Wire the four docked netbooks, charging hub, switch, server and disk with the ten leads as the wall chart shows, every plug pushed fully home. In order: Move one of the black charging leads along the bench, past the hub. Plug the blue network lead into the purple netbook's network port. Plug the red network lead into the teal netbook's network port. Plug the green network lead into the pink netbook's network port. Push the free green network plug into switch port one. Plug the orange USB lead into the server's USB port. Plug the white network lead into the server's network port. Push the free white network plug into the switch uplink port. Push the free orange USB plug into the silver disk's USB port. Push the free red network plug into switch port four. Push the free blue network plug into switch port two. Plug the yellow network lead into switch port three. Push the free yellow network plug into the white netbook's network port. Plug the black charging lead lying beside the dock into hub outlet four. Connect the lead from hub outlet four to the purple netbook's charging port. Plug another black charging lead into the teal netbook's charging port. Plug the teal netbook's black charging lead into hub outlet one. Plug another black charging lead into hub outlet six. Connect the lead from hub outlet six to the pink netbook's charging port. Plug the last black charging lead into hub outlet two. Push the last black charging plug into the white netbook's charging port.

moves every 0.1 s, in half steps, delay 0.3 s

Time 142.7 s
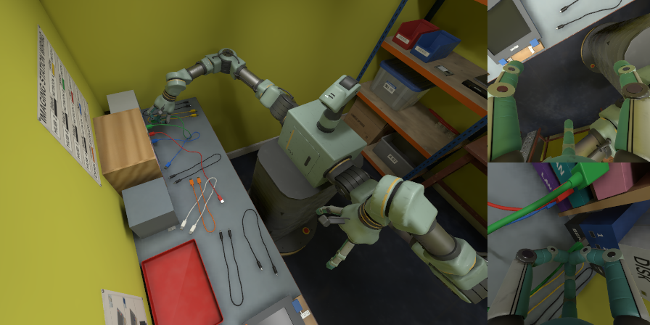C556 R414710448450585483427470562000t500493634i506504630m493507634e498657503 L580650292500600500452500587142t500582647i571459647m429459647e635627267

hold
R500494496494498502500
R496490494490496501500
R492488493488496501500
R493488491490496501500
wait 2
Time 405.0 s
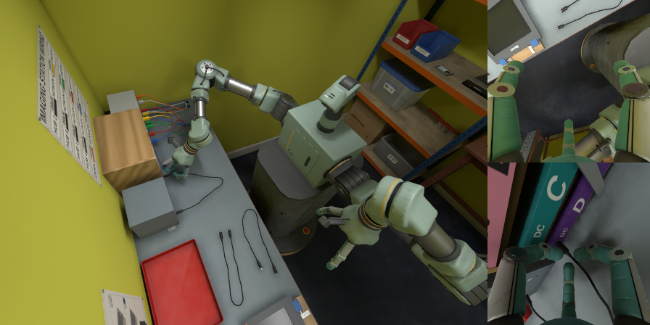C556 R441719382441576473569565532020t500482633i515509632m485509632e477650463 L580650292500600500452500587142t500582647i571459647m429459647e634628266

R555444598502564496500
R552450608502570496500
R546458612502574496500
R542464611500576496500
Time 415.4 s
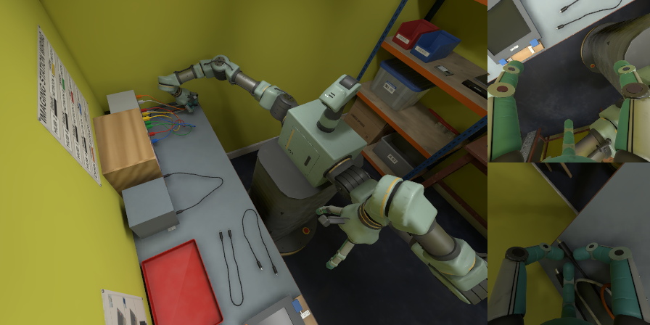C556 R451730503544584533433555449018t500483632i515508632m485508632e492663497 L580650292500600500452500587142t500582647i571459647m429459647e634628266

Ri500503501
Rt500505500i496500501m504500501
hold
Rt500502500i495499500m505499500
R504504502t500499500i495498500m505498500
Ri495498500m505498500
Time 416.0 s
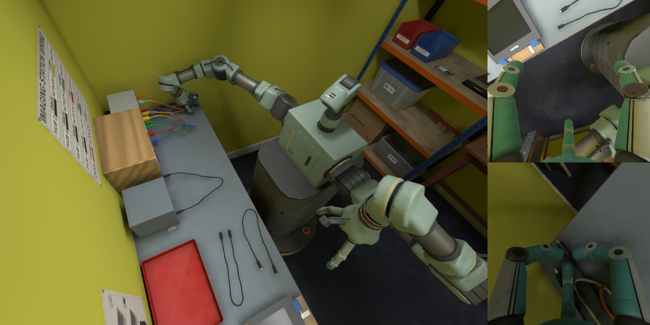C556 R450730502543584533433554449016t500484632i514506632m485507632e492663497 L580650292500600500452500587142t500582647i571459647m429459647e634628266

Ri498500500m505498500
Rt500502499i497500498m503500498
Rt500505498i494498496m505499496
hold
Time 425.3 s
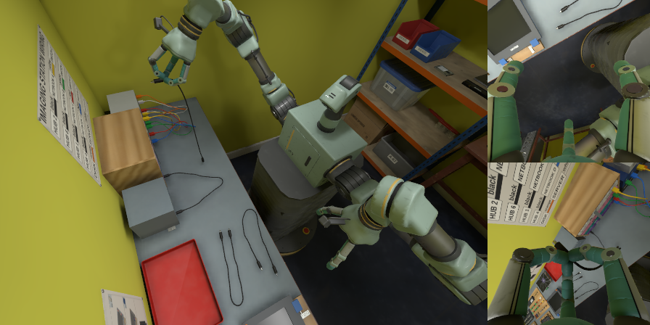C556 R453609393447581473572559536001t500492630i508502633m492502633e508601462 L580650292500600500452500587142t500582647i571459647m429459647e634628266

hold
hold
hold
hold
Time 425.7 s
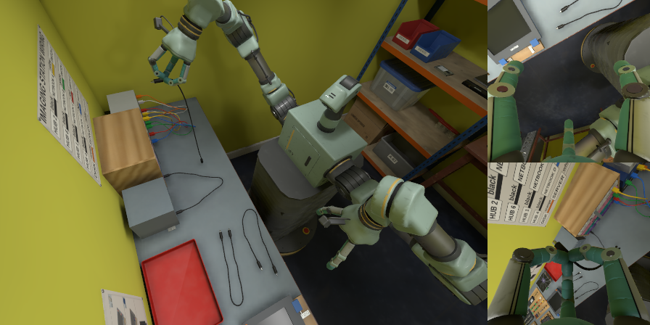C556 R453609393447581473572559536001t500492630i508502633m492502633e508601462 L580650292500600500452500587142t500582647i571459647m429459647e634628266

hold
hold
hold
hold
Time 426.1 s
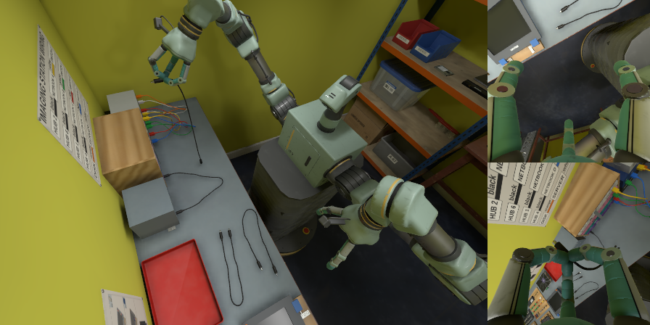C556 R453609393447581473572559536001t500492630i508502633m492502633e508601462 L580650292500600500452500587142t500582647i571459647m429459647e634628266

hold
hold
hold
hold
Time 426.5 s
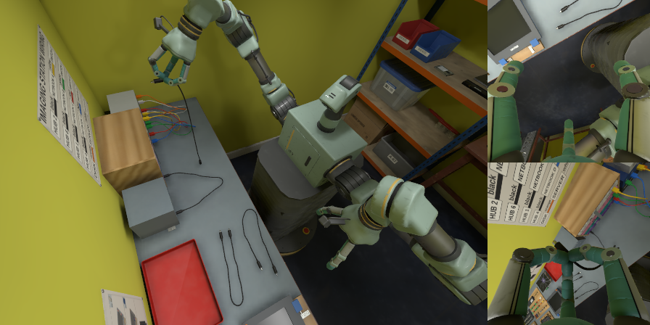C556 R453609393447581473572559536001t500492630i508502633m492502633e508601462 L580650292500600500452500587142t500582647i571459647m429459647e634628266

hold
hold
hold
hold
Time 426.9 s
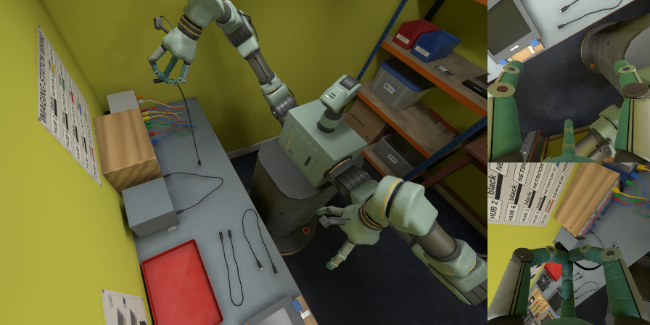C556 R453609393447581473572559536001t500492630i508502633m492502633e508601462 L580650292500600500452500587142t500582647i571459647m429459647e634628266

hold
hold
hold
hold
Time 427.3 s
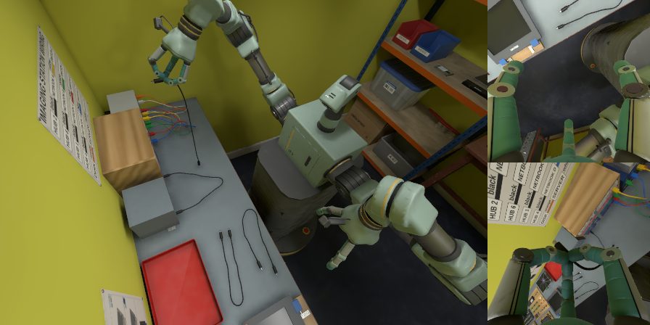C556 R453609393447581473572559536001t500492630i508502633m492502633e508601462 L580650292500600500452500587142t500582647i571459647m429459647e634628266

hold
hold
hold
hold
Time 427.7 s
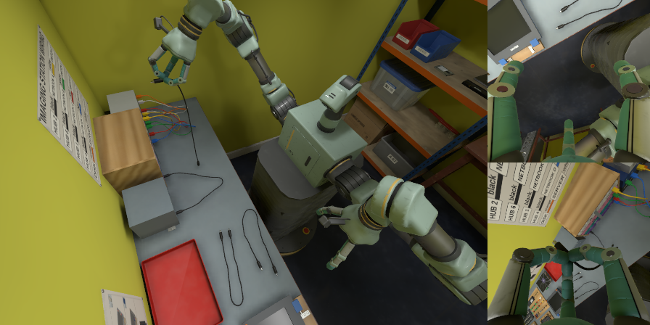C556 R453609393447581473572559536001t500492630i508502633m492502633e508601462 L580650292500600500452500587142t500582647i571459647m429459647e634628266

hold
hold
hold
hold
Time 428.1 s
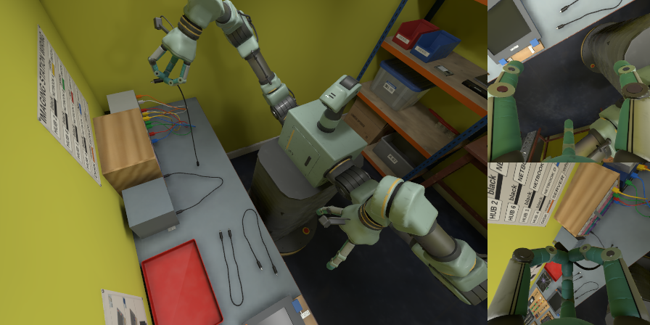C556 R453609393447581473572559536001t500492630i508502633m492502633e508601462 L580650292500600500452500587142t500582647i571459647m429459647e634628266

hold
hold
hold
hold
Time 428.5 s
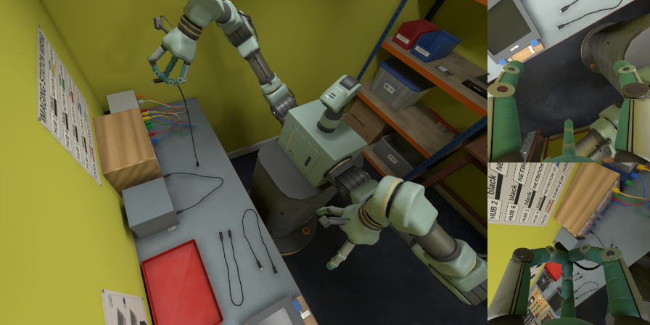C556 R453609393447581473572559536001t500492630i508502633m492502633e508601462 L580650292500600500452500587142t500582647i571459647m429459647e634628266

hold
hold
R497492518
R492488531
R487488545
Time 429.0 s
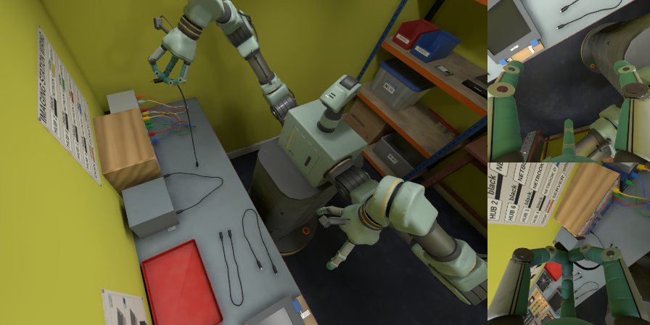C556 R453609393447581473572559536001t500492630i508502633m492502633e508601462 L580650292500600500452500587142t500582647i571459647m429459647e634628266

R484490549
R484494549
R484494549
R484496549
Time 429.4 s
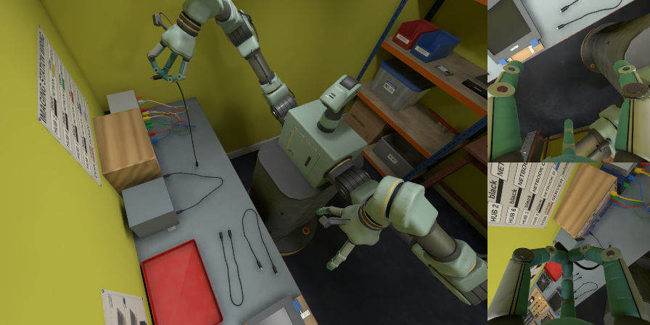C556 R452608396447581474572559536001t500492630i508502633m492502633e508601464 L580650292500600500452500587142t500582647i571459647m429459647e634628266

R486496549
R486496549
R486496549
R484496549
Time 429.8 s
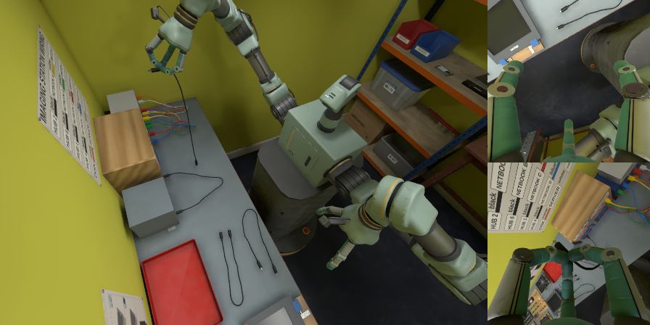C556 R449608405447581473572559536001t500492630i508502633m492502633e508602469 L580650292500600500452500587142t500582647i571459647m429459647e634628266

R484496549
R485500547
R489508541
R507526519
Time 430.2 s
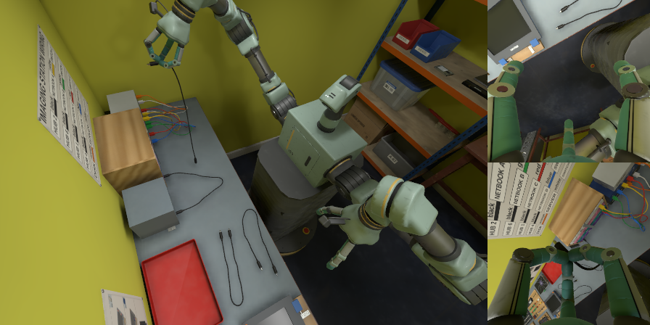C556 R446608411447581473572559536001t500492630i508502633m492502633e509604473 L580650292500600500452500587142t500582647i571459647m429459647e634628266

R527544492
R549566463
R562582446500498500500
R571594439
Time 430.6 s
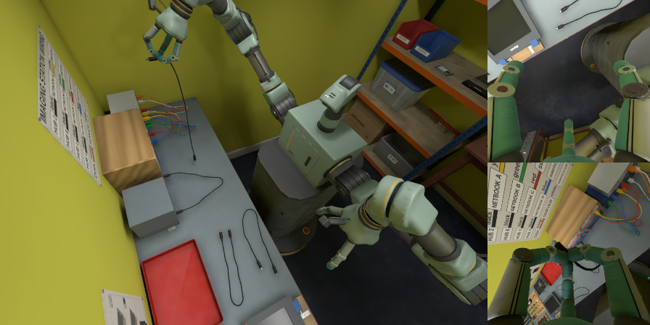C556 R444609419447581473572559536001t500492630i508502633m492502633e509606477 L580650292500600500452500587142t500582647i571459647m429459647e634628266

R575600439
R574604443500498500500
R574608447
R574610451498496500500
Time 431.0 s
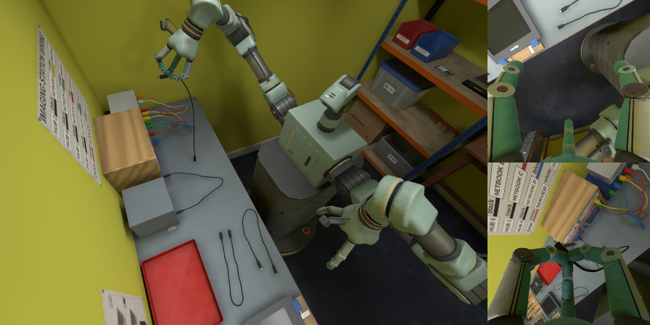C556 R452621411447581473572559537001t500492630i508502633m492502633e506611482 L580650292500600500452500587142t500582647i571459647m429459647e634628266

R573614455
R569616461
R563620462
R549626465500496500500
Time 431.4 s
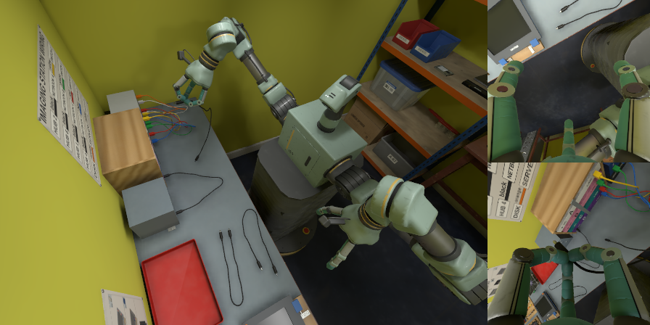C556 R464639402447580473571560537001t500492630i508502633m492502633e502617483 L580650292500600500452500587142t500582647i571459647m429459647e634628266

R531628466
R504630470
R478630472
R452622476498498500500e455562479
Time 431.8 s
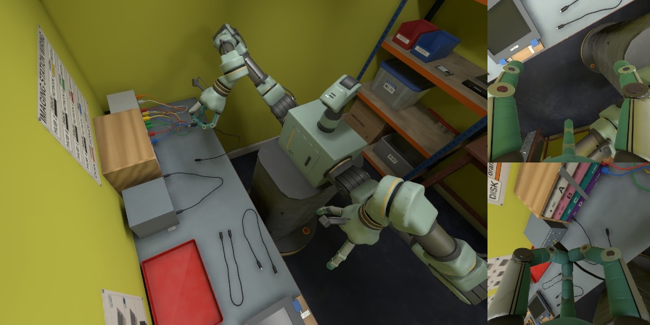C556 R474659395447580472570560538001t500492630i508502633m492502633e497622480 L580650292500600500452500587142t500582647i571459647m429459647e634628266

R431614479
R417606482498496500500
R411600484
R413590484
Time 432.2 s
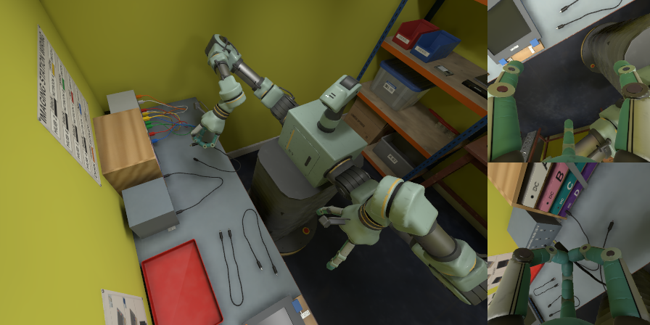C556 R472681390447580472570560539001t500492630i508502633m492502633e489630475 L580650292500600500452500587142t500582647i571459647m429459647e634628266

R419580484
R429566483
R439554482
R453540483
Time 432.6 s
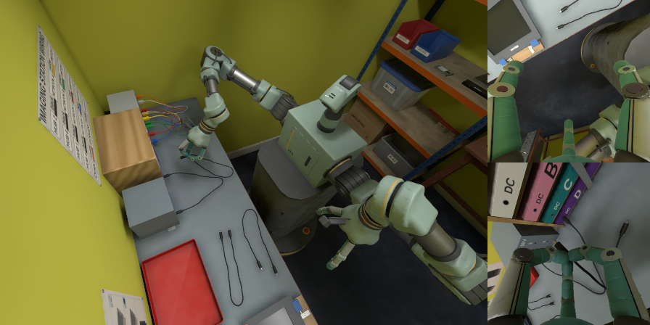C556 R458698386448580470570560539001t500492630i508502633m492502633e483641473 L580650292500600500452500587142t500582647i571459647m429459647e634628267

R465528487
R478516492
Re497500492
hold
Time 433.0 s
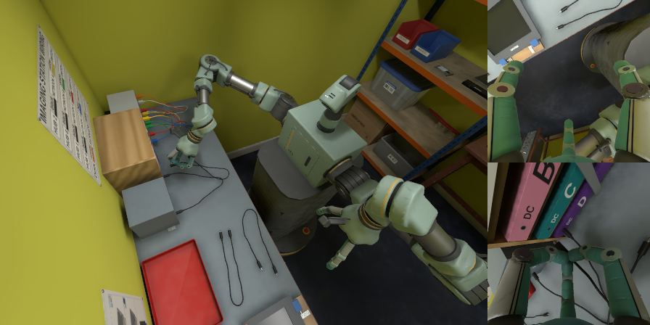C556 R448707384448580470570560540001t500492630i508502633m492502633e480648470 L580650292500600500452500587142t500582647i571459647m429459647e634628267

R502496500500500502500
R502498500
R502498502
hold
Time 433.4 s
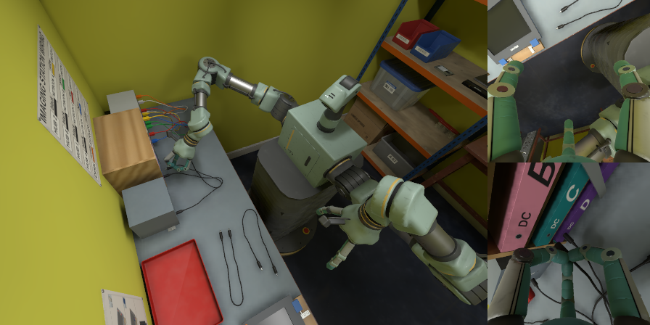C556 R444710382448580470569560540001t500492630i508502633m492502633e479649469 L580650292500600500452500587142t500582647i571459647m429459647e634628266

hold
hold
hold
hold
hold
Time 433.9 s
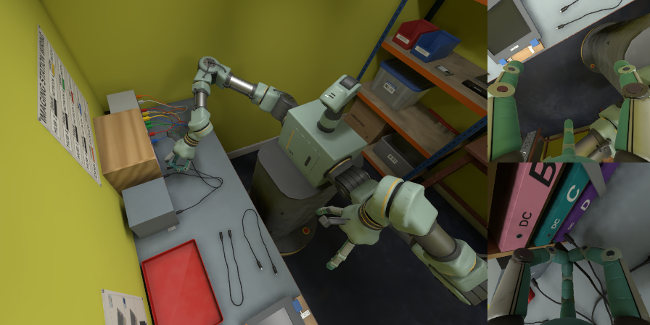C556 R444710382447580470569561540001t500492630i508502633m492502633e479649469 L580650292500600500452500587142t500582647i571459647m429459647e634628266

hold
R500496500
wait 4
R498496500
R496496500500502500500
R492494497498502502500
R492494497
R490494497498502502500
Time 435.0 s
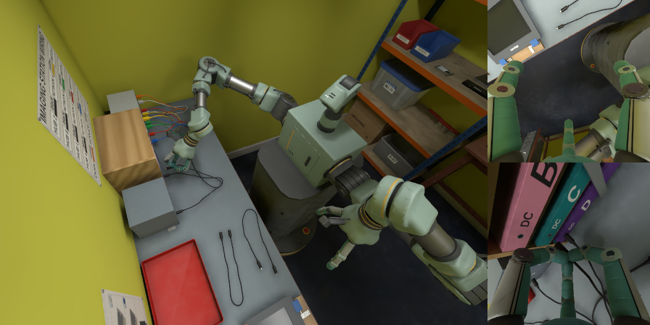C556 R444710382447580470569561540001t500492630i508502633m492502633e479649469 L580650292500600500452500587142t500582647i571459647m429459647e634628266

R492496497
R492498497500502500500
R494502496
R496502496
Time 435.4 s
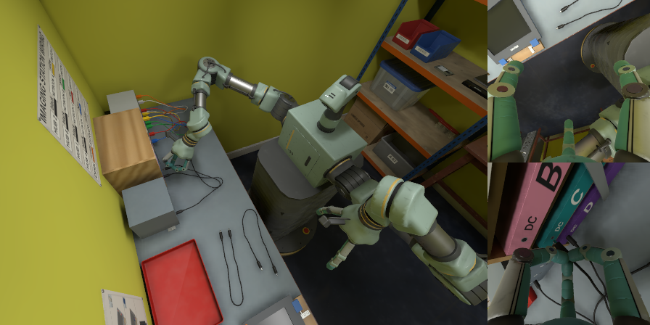C556 R442709381446579470569561538001t500492630i508502633m492502633e479649468 L580650292500600500452500587142t500582647i571459647m429459647e634628266

R498502496
R498502496
R498502496
R496498496
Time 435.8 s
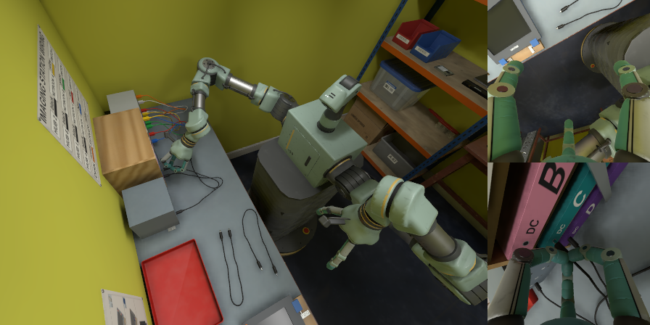C556 R441710380446579471569561538001t500492630i508502633m492502633e478649467 L580650292500600500452500587142t500582647i571459647m429459647e634628266

R496496498
R494494498
hold
R494494498
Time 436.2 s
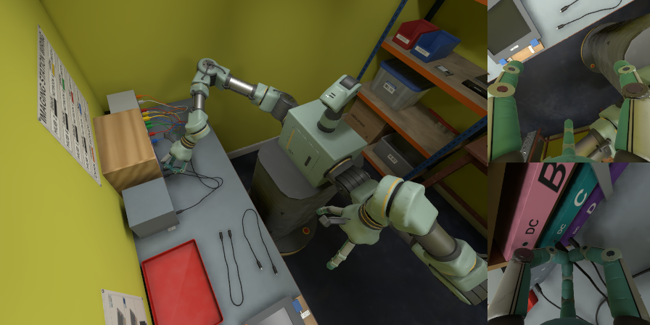C556 R441710380446579471569561538001t500492630i508503633m491502633e478650466 L580650292500600500452500587142t500582647i571459647m429459647e634628266

hold
R494496498
hold
hold
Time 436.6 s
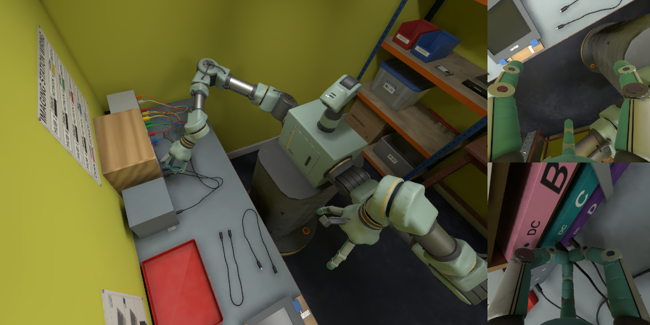C556 R441710380446579471570561538001t500492630i508503633m492503633e478649466 L580650292500600500452500587142t500582647i571459647m429459647e634628266

Rm511495492
hold
hold
R492496499
R488496499500500502500
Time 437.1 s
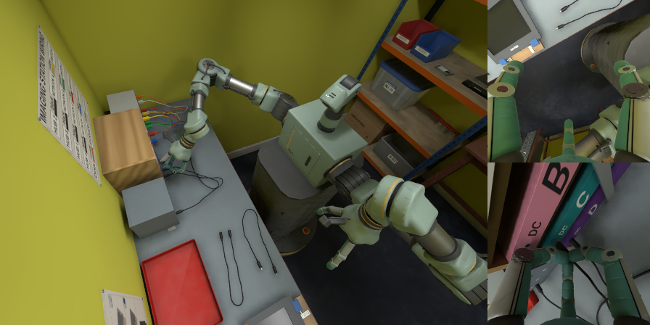C556 R440710380446579471570561538001t500492630i508503633m492503633e478649466 L580650292500600500452500587142t500582647i571459647m429459647e634628266

R484496497t500503499
R484496495
R482496493
R480498493i488494492
R480498493
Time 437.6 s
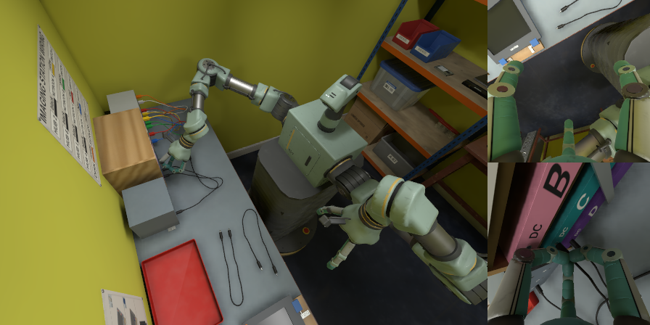C556 R440710380446579471570561538001t500493630i508504633m492504633e478649466 L581650292500600500452500587142t500582647i571459647m429459647e634628266

R482498493
hold
hold
hold
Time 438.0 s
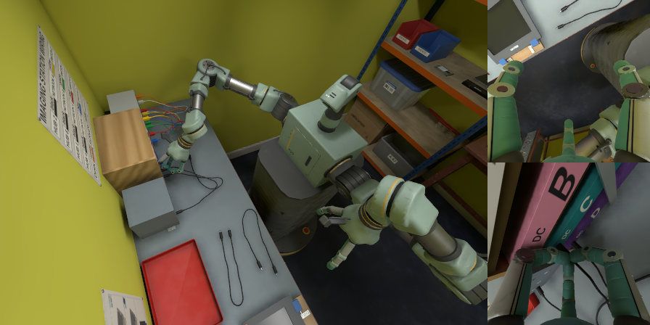C556 R438710379446579471570561538001t500494630i508505633m491505633e478650465 L581650292500600500452500587142t500582647i571459647m429459647e634628266

R492498499m512493492
R500498502t500498500i492494494m508495494
Rt500493502i500499498m501499497
R504496504t500490503i506503499m495503499
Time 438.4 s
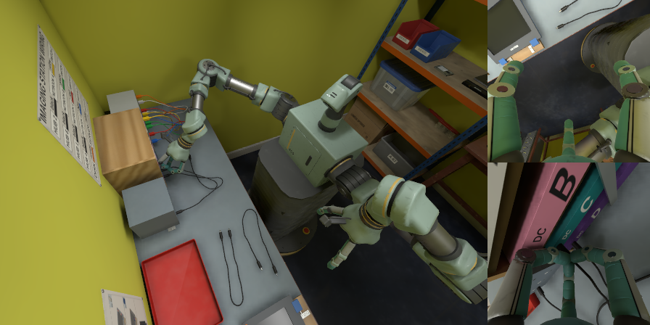C556 R438710379446579471569561538001t500495629i508506633m491505633e478650464 L581650292500600500452500587142t500582647i571459647m429459647e634628266

R517480509500498500500t500490504i507504500m494504500
R531464518504498498500t500489504m494505501
R544458525515494491500t500493502m497502501
R546462531525492484500t500499500
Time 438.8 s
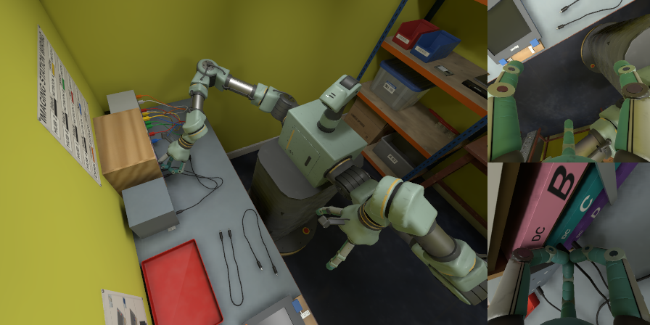C556 R439710379445578471569562538008t500489631i511506632m489506632e478650465 L580650292500600500451500587142t500582647i571459647m429459647e634628266

R544472533536488479500
R538482533540488477500t500502499e510446471
R534492534542486477500e509448463
R529498536544486477500t500501500e507456458
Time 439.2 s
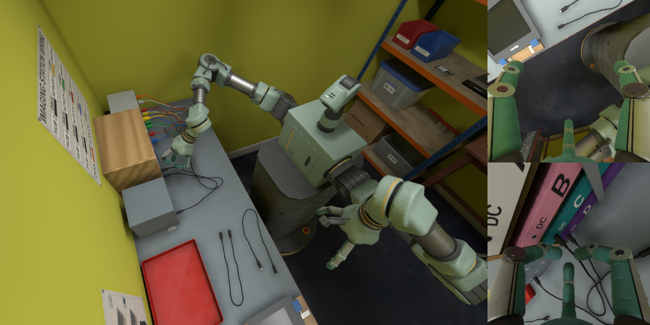C556 R445704383450583476571555545020t500481633i515509633m485509633e480645467 L580650292500600500452500587142t500582647i571459647m429459647e634628266

R525504536544486479500e503464454
R521510536545486481500
R518512533545488483500
R518516533545488483500
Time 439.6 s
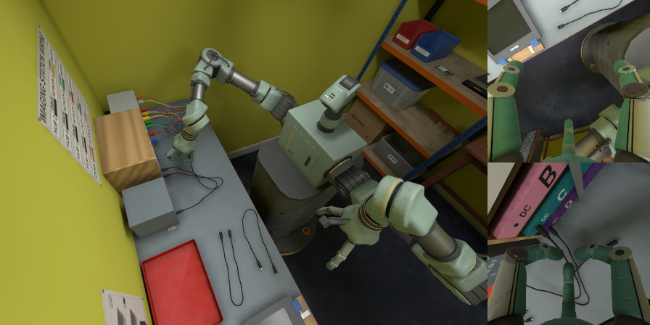C556 R450703389463593493572533561019t500483633i515509633m485509633e481637463 L580650292500600500452500587142t500582647i571459647m429459647e634628266

R518518533545488485500
R518522535547486487500
R518526535547486489500
R516528535545486491500e497500436
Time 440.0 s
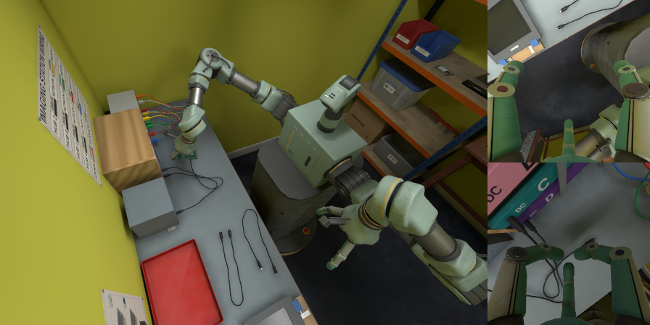C556 R454706395472595515569509572019t500483633i515509633m485509633e482632455 L580650292500600500452500587142t500582647i571459647m429459647e634628267

R514530529539488493500e490516445
R510532523532490494500
R507532515522494496500
R503528508514496497500
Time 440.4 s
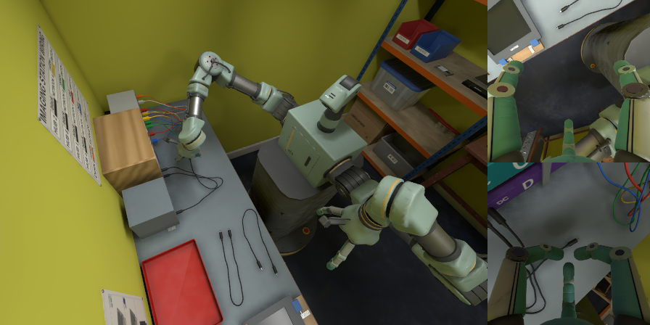C556 R456710401476590537563485576019t500483633i515509633m485509633e482629445 L580650292500600500452500587142t500582647i571459647m429459647e634628267

hold
R502508504
hold
hold
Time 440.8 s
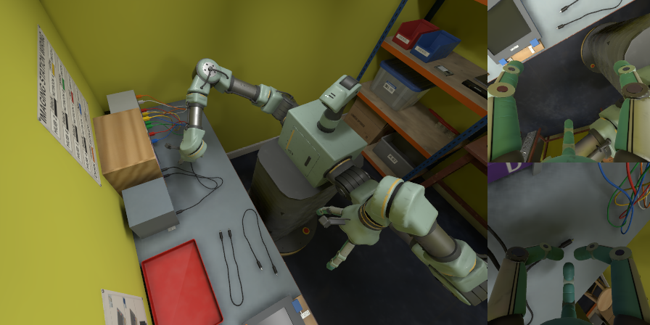C556 R457716404477585548560474576019t500483633i515509633m485509633e480632438 L580650292500600500452500587142t500582647i571459647m429459647e634628266

R502498502
hold
hold
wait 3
R499518510502510500500e490526499
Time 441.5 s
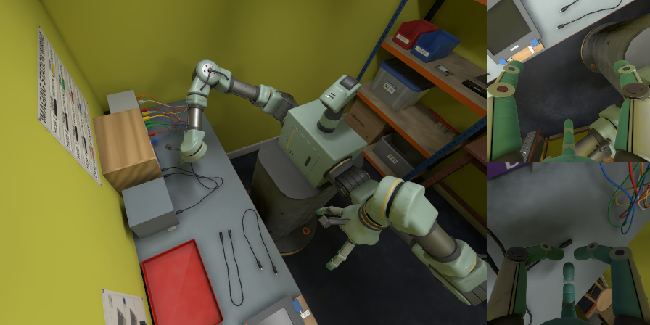C556 R457716404477585548560473576019t500483633i515509633m485509633e480633437 L580650292500600500452500587142t500582647i571459647m429459647e634628266

R497538518502518502500e482548503
R496554522502524500500e478560502
R497554520502524500500e480556501
R497548516500520500500
R499542512500514502500
R499534508500508502500
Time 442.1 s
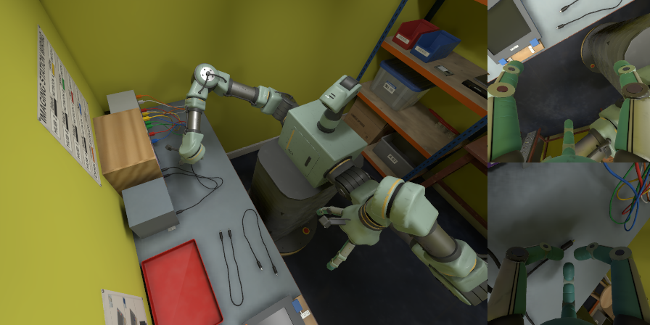C556 R457721406480584550565473571019t500483633i515509633m485509633e478639438 L580650292500600500452500587142t500582647i571459647m429459647e634628267

R502528506
hold
R502508502
hold
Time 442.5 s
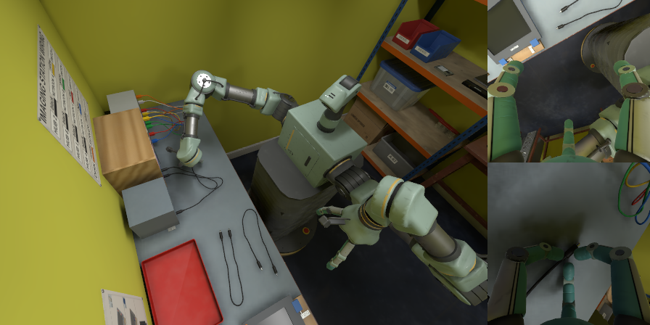C556 R457729408485584552572473564019t500483633i515509633m485509633e475645438 L580650292500600500452500587142t500582647i571459647m429459647e634628266

Rt500504500i496498500m503497500
Rm504497500
Rt500504500i496498500
Rt500504500i499500500m504496500
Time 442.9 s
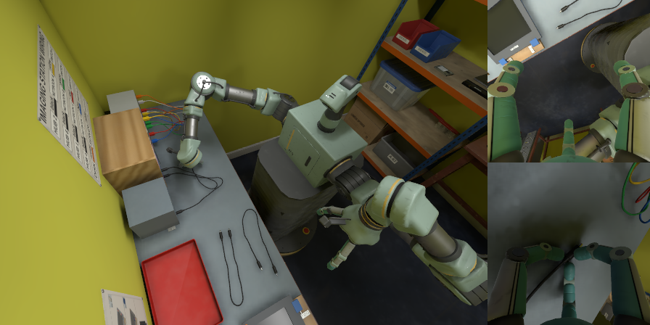C556 R457730408485584552573474563018t500484632i515509633m486509633e475646438 L581650292500600500452500587142t500582647i571459647m429459647e634628266

Rt500504500m504496500
Rt500504500m504496500
Rt500500499m501499499
Rt500502498i496497497m503497496
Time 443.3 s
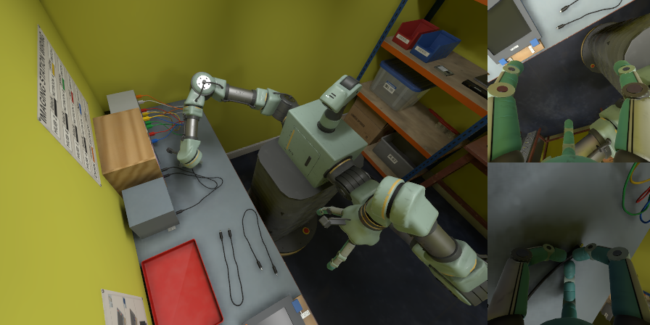C556 R457730407485584552573474564011t500487632i513508633m489508633e475646438 L580650292500600500452500587142t500582647i571459647m429459647e634628266

Rt500503497i495496496m504496495
R500502506t500503498i495497497
R500500506i497498499m504496497
R500498506i499500501
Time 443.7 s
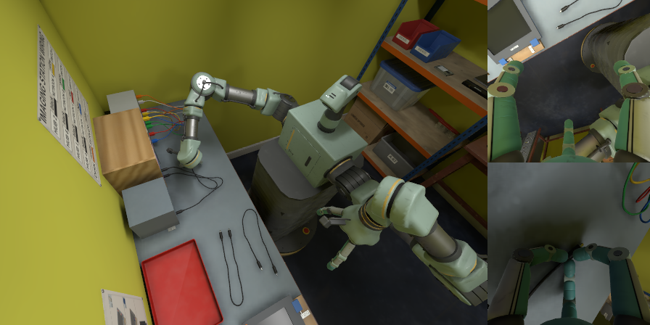C556 R457730407485584552572473564009t500490632i513508632m491507633e475646437 L580650292500600500452500587142t500582647i571459647m429459647e634628266

R500496504
R500492504
R500488504
R502482502t500502499i501501502m503497498
